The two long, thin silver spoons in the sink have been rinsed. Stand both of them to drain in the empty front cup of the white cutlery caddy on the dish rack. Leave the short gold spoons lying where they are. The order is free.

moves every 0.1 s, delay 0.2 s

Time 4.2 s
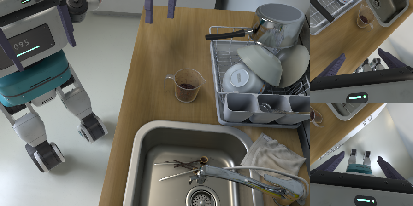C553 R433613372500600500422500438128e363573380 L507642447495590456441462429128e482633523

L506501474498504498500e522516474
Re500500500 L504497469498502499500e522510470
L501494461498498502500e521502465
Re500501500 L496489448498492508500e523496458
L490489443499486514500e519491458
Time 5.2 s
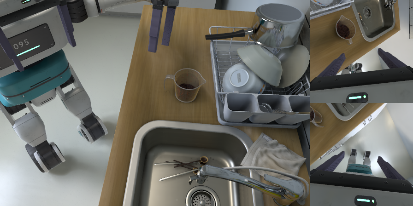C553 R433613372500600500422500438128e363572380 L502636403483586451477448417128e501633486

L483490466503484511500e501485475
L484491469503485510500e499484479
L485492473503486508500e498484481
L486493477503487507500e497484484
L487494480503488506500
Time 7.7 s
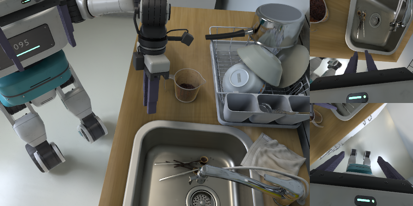C553 R433613372500600500422500438128e364573380 L499652352498596474528475407020e493619438

L520545468507501492500
L517547472505501493500
L514550478503500495500
L511553483
L509554487500500499500
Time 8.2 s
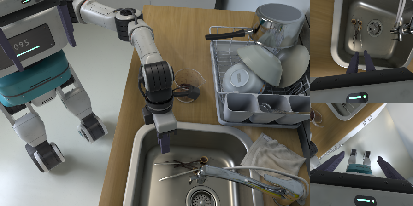C553 R433613372500600500422500438128e364573380 L509678337510599486524484404020e480627416

L506553490
L504548493
L503541496
L502531498
L500522499
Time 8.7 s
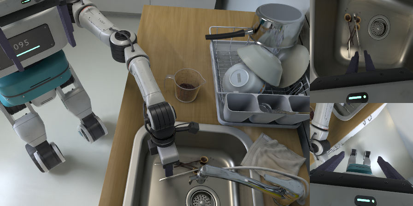C553 R433613372500600500422500438128e364573380 L512703332510599487524485404020e476638411

L500514500
L501508500
hold
hold
hold
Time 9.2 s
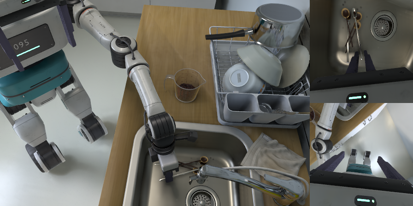C553 R433613372500600500422500438128e364573380 L512712332511598486524484404020e476644410

L500501500
L500503500
L499504500
L500504500
L500505500
L500505499
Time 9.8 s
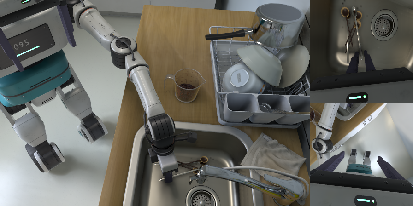C553 R433613372500600500422500438128e364573380 L512714332511599486524484404020e476645410

L500504499
L500500500
hold
hold
hold
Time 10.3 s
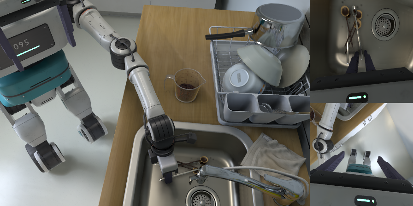C553 R433613372500600500422500438128e364573380 L512715332511599487524484404020e476645410

hold
hold
L501501500500500500480
L501502500
hold
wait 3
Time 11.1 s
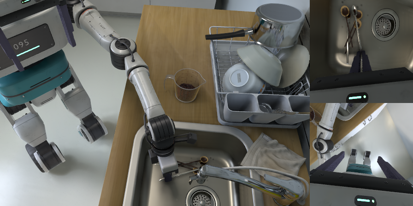C553 R433612372500600500422500438128e364573380 L512714332511598486524484404000e476645410

hold
hold
hold
L500501502501502500500
L499501504502504500500
L499501507503506501500
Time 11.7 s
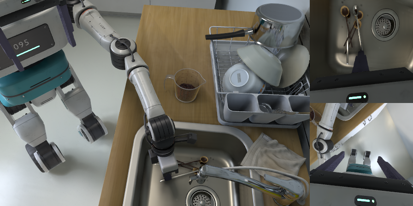C553 R433613372500600500422500438128e364573380 L512715332511599486524484404000e476645410

L498501509504507502500
L498501510504508502500
L498501510503509501500
L499501511503509501500
L500501510504508502500
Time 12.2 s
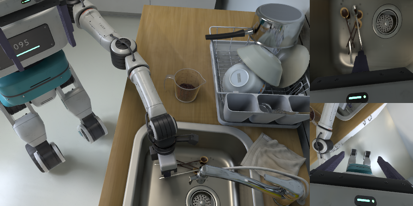C553 R433613372500600500422500438128e364573380 L511715336507599491512490401000e477645412

L500500507503506502500
L499499504502503501500
L500497502
L499496500
L500497500
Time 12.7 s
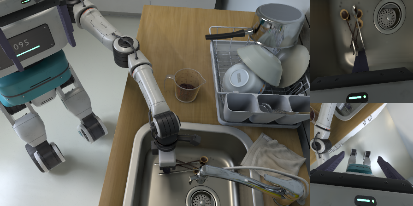C553 R433613372500600500422500438128e364573380 L511715339504600494501494400000e478645412

hold
hold
L500500500500500500519
L500500500
hold
hold
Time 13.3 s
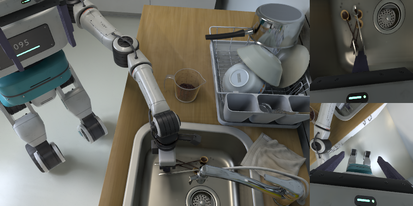C553 R433613372500600500422500438128e364573380 L511714339504600494501494400000e477644412

hold
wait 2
L500500497499498499500
L500499494499496499500
L500499492498495499500
L500500492498495499500
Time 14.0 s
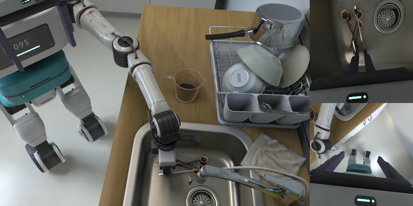C553 R433613372500600500422500438128e364573380 L511714339505600494503494400019e476644411

L501502496
L500505498
L500505499
L500504500
hold
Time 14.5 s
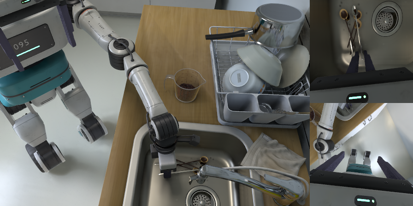C553 R433613372500600500422500438128e364573380 L511715336506600492508492401019e474645408

hold
L501502500500500500481
hold
hold
hold
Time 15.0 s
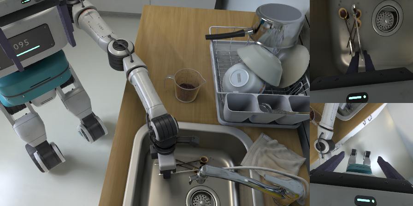C553 R433613372500600500422500438128e364573380 L511715336506600492508492401019e473645408

hold
hold
hold
hold
L500498500
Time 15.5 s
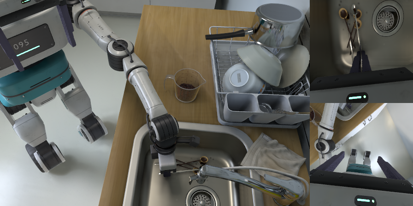C553 R433613372500600500422500438128e364573380 L511716336506600492508492401005e474645408

L500494500
L500483500
L499472500
L498461502
L497454505
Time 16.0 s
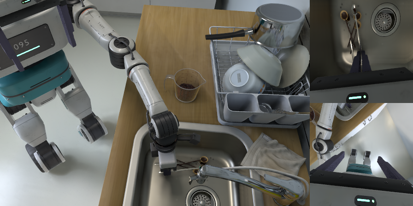C553 R433613372500600500422500438128e364573380 L511709336506599492508491401005e475642409

L495451508
L493454510
L495465508
L497478505
L498490503
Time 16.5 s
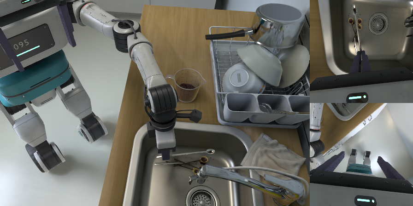C553 R433613372500600500422500438128e364573380 L509685340507599492508491401005e480630415

hold
hold
hold
L500494501
L500485503
L499471506
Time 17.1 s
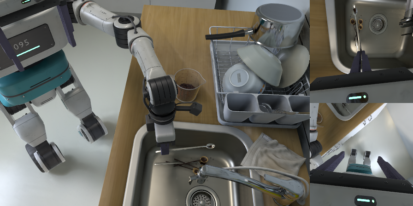C553 R433613372500600500422500438128e364573380 L508682341506600492508492401005e480628416

L499460509
L498451513
L498447517500498499500
L505453518500492498500
L513464515499486496500
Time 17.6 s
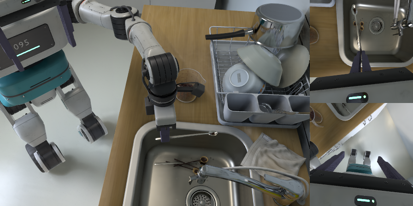C553 R433613372500600500422500438128e364573380 L508661345506599492509491401005e479617419

L524479510497477492500
L535490507495468489500
L543497504492463488500
L546500502489460487500
L546498502486460486500
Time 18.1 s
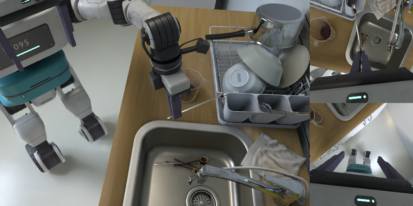C553 R433613372500600500422500438128e364573380 L520647352523597492547482414005e479611421

L545493503484461485500
L542486504481462485500
L539480506479463485500
L537473508477465486500
L535468509475467486500
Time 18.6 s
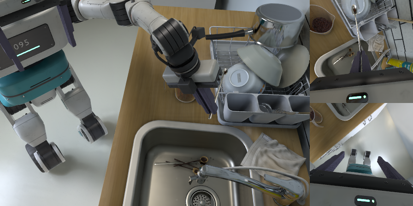C553 R433613372500600500422500438128e364573380 L544643354553584493581447477005e480612423

L533464510472468485500
L531462510470469484500
L529461509469472484500
L527462509468474484500
L526465509466476485500
